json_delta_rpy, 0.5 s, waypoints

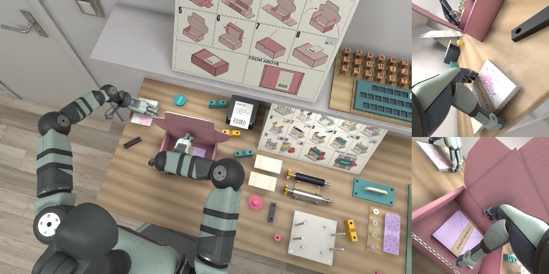R 465 47 859, 3 -4 -100, 99 15 3, 81, tips 12 -19 99, 17 95 101, 3 101 99, -11 97 98. L 585 295 789, 20 0 -98, -16 99 -3, 81, tips 13 18 99, 18 -95 101, 3 -97 101, -10 -98 98. Base. Camera 173 -190 1980, 32 15 -94, 38 -92 -1

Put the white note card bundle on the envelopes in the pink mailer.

{"right": {"position": {"x": -1.1, "y": -3.7, "z": 10.3}, "rotation": {"roll": -0.1, "pitch": 0.2, "yaw": 0.0}, "thumb": {"thumb_x": 1.0, "thumb_y": 1.1, "thumb_z": 0.8}, "index": {"index_x": 0.7, "index_y": -5.9, "index_z": 3.3}, "middle": {"middle_x": 0.0, "middle_y": -1.7, "middle_z": 1.3}, "ring": {"ring_x": 0.0, "ring_y": -3.3, "ring_z": 1.4}}, "left": {"position": {"x": 1.1, "y": 0.1, "z": 0.1}, "rotation": {"roll": 0.0, "pitch": -0.1, "yaw": 0.0}, "thumb": {"thumb_x": 0.1, "thumb_y": -1.6, "thumb_z": 0.8}, "index": {"index_x": -0.2, "index_y": -1.3, "index_z": -0.8}, "middle": {"middle_x": 0.0, "middle_y": 1.7, "middle_z": 1.4}, "ring": {"ring_x": 0.0, "ring_y": 2.0, "ring_z": 1.0}}, "base": {"forward": 0.0, "left": -0.3, "turn_left": 0.0}}
